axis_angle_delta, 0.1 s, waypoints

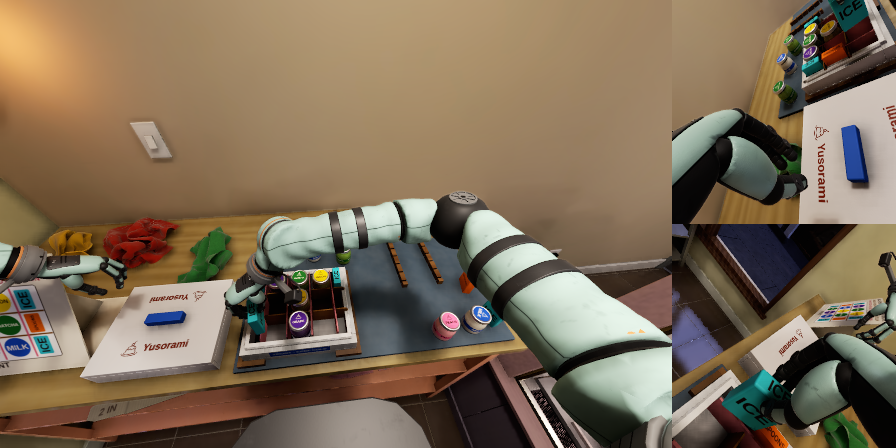R 333 145 186, 0 0 -100, -16 99 0, 15, tips 12 24 105, 18 51 106, 3 52 106. L 411 456 203, 0 0 -100, -58 81 0, 15, tips 13 -25 104, 18 -53 106, 3 -54 105. Base. Camera 101 -6 645, 72 -8 -69, -10 -99 1

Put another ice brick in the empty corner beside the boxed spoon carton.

right position: 0.1 1.5 -1.1; rotation: 0.06 -0.07 -1.00 5.2; gripper: 0.1; thumb: 0.2 1.8 -0.6; index: -0.1 -1.3 -0.4; middle: 0.1 -0.5 -0.2
left position: 0.0 0.0 0.0; gripper: 1.6; thumb: 0.0 0.1 0.0; index: 0.0 -0.1 0.0; middle: -0.2 0.0 0.0
base: 0.0 0.0 0.0
